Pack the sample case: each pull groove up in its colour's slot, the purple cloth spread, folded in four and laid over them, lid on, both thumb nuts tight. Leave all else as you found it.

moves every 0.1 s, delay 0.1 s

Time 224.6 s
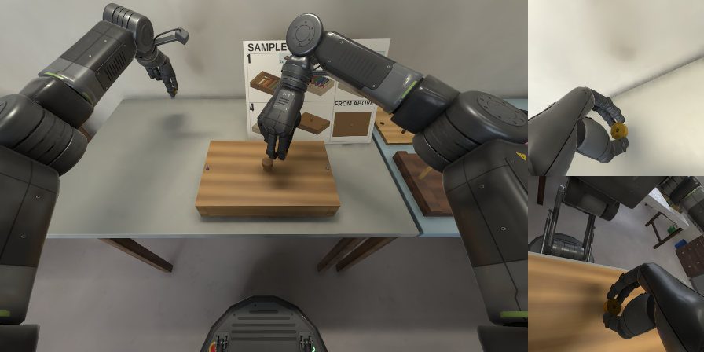C553 R512584333500600500450500413020t516527624i524561625m506563625r490542556l478541551e576547304 L426584401500600500526500403021t515473624i524437626m506436625r490457556l478458551e418547300 E500543

R514500499500491500500 L509498484500490500500
R526501499500482500500t500509498i499496499m501496499e502496499 L517499469500481500500
R535502499500476500500e505487498 L522500458500474500500
R540501499500472500500t500510498e506478497 L525500452500470500500t502490498
R544502500500470500500t500511497i499495499m499495498e507475496 L527501449500467500500t502488497i499508497m500503499
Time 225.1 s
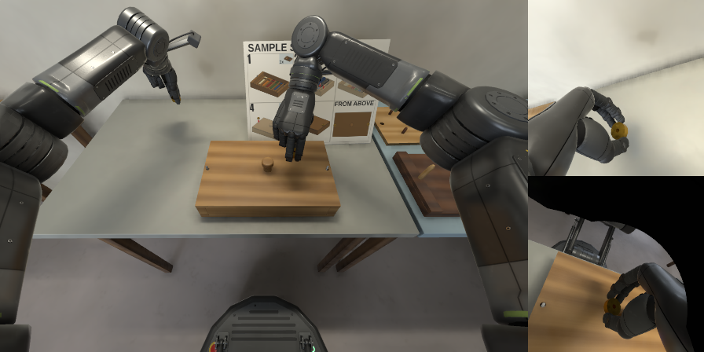C553 R522585333500600500473500404020t516527624i524562626m507563625r490542556l478541551e578545304 L432585390500600501550501414021t515473624i524438626m506436625r490457556l478458551e411548297 E500543

R546502500500468500500t500512496i499494498m499494497e508472494 L529501447499465500500
R542504499500470500500t500512497r500501499e508473493 L528500448499465500500
R536508499500474500500e507481494 L529500448499465500500e516496507
R527510499500481500500t501512497m500494498e506492496 L530501447499465500500e517479507
R514505500500490499500 L530499447498466500500e519457504
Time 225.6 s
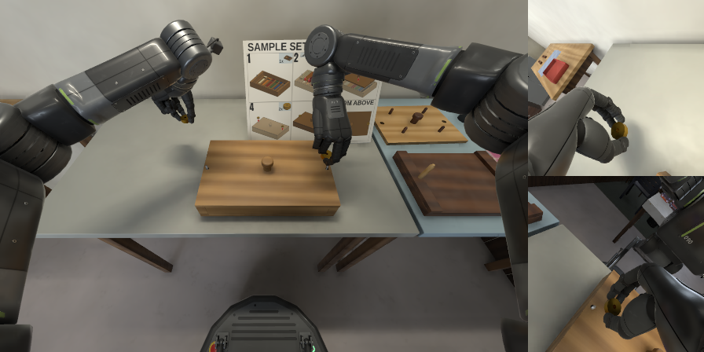C553 R543589334499600500524500403019t515528624i524561625m506563625r490543556l478541551e583532300 L447586362500600502592501461021t516472624i524438625m506436625r490457556l478458551e413546298 E500543

R505501499t501511498i499496499m500495499 L528500446498465500500e523448502
Rt501509498i499497499m500496498 L526499447498465500500e525453500
L525501449499466500500e525465500
R499500499i499496499 L523506455499471500500e523474500
L518508465499477499500e518482500
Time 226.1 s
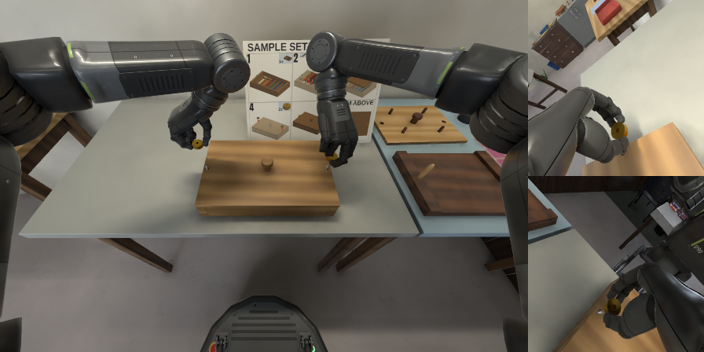C553 R544589334500600500527499404020t515528624i524562625m506563625r490543556l478541551e583532300 L459587340499600501599501512021t516472624i524438625m506436625r490457556l478458551e421529299 E500543

L510505481498487499500
hold
L500499498t501490498i498508498r500499499
Lt501492499i498507499m501501500
hold
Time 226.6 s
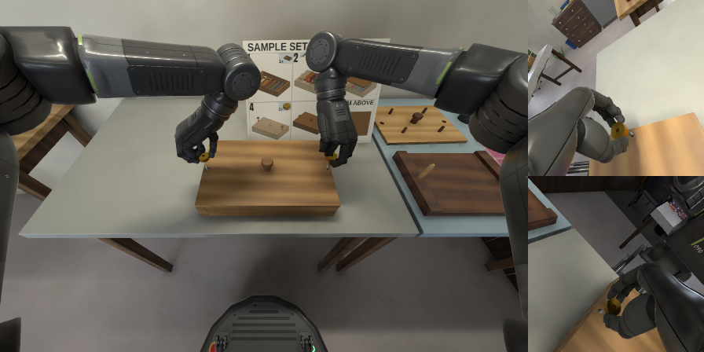C553 R544589334500600500527500404020t515528624i524562626m506563625r490543556l478541551e583532300 L463589333500600500596500527021t515473625i524437626m506436625r490457556l478458551e425524298 E500543

Lt501492498
Lm500502499
R499499499 L500499500
hold
hold
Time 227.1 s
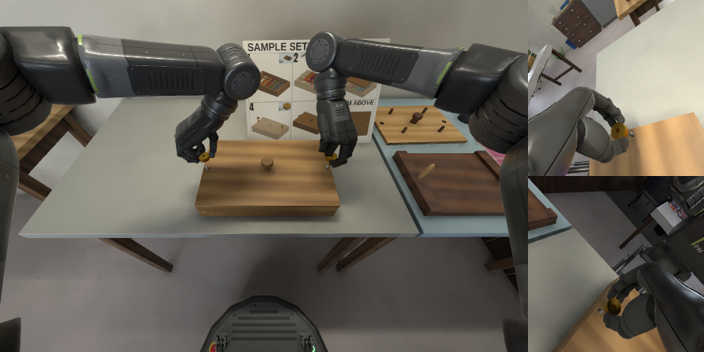C553 R544589334500600500527500404020t515528624i524562626m506563625r490543556l478541551e583532300 L463589333500600499596500527021t515473624i523438626m507436625r490457556l478458551e425524298 E500543

hold
R500504500 L499505499e503498500
R500510500501500501500 L498511499501500500500e506494500
R501514500 L498514499t501490498e506495500
R501512499 L499512499t501489497i499507497m500502499e503499500
R501508500 L499509500e504499501
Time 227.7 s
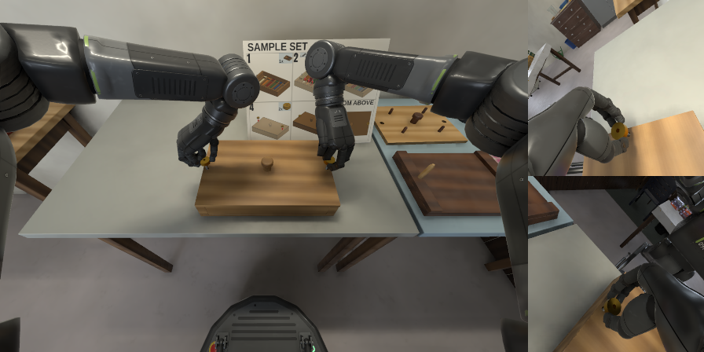C553 R544594334499600500527500404020t515528624i524562626m506563625r490543556l478541551e583535301 L462594333500600500596500527021t515473624i523438626m507436625r490457556l478458551e427522298 E500543

R500506499 L499506499i499508497m500503499e505497500
R500507498 L500506499e506497500
R499507499 L500505499e505499501
R500507499t501511497m500496499 L500505499t502489498e503501501
Rt500513497i499495499 Le501500500
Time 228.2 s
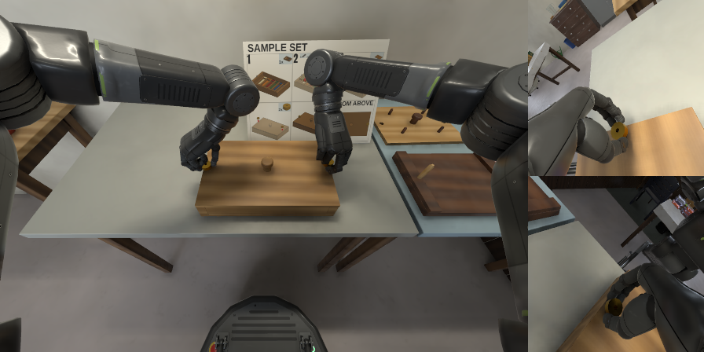C553 R544598335499600500527501404018t516528624i523560625m506562624r490543556l478541551e583537301 L462598334500600500596500527021t514473624i524438625m507436625r490457556l478458551e429522298 E500543

Rt500510497i499497499
Rt500510497m500497499
Rt500511497i500497499
R499496498
R499493498
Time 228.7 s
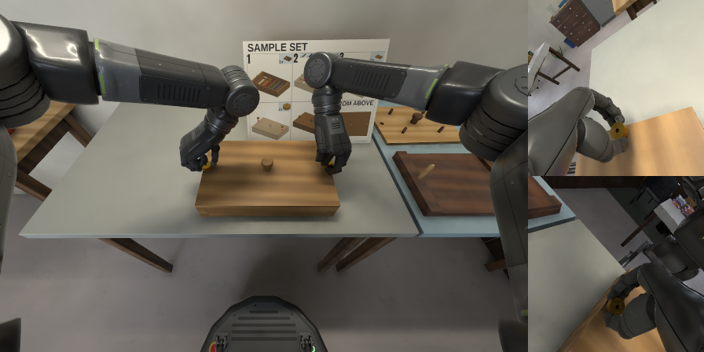C553 R544598335499600501526501404016t515529624i523559625m507561624r490543556l478541551e583537301 L462598333500600500596500527021t514473624i524438625m507436625r490457556l478458551e429521298 E500543

R499489498
R500487498 Lt503488497m499503499
R497489499t501509498m500496499
R492492499t501506499i499497499
R486495499
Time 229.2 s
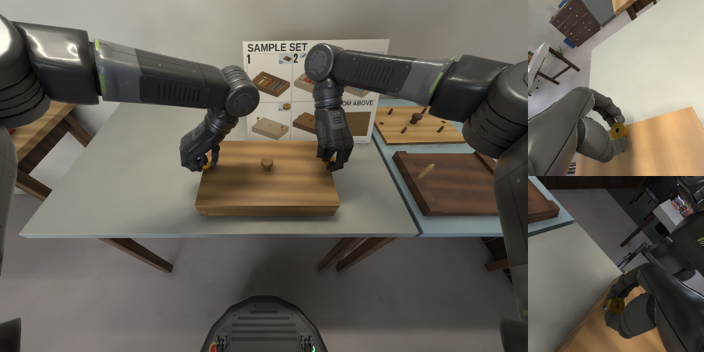C553 R544594334499600500527501404016t515530624i524560625m507562625r490543556l478541551e583535301 L462598334500600500596500527021t515472624i524438625m506436625r490457556l478458551e429521298 E500543

R482497499
R481498499t500507498i500498499
R480498499
R484499499e486498503
Re491498502
